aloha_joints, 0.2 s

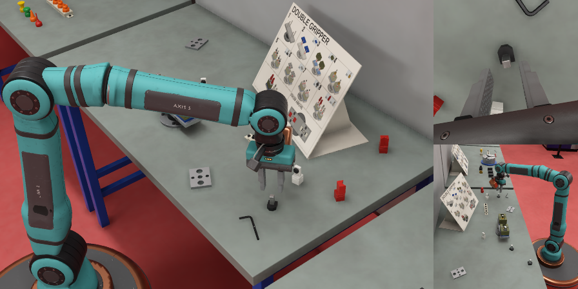R joints 41 4 99 0 78 -79, 537 -414 73, 0 0 -100, -62 79 0, 33. Base. Camera -164 -1333 1119, 41 67 -62, 82 -57 -8
[0.715, 0.062, 1.721, 0.000, 1.354, -1.382, 0.30, 0.000, 0.000, 0.000]

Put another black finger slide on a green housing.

[0.715, 0.066, 1.752, 0.000, 1.319, -1.381, 0.30, 0.000, 0.000, 0.000]
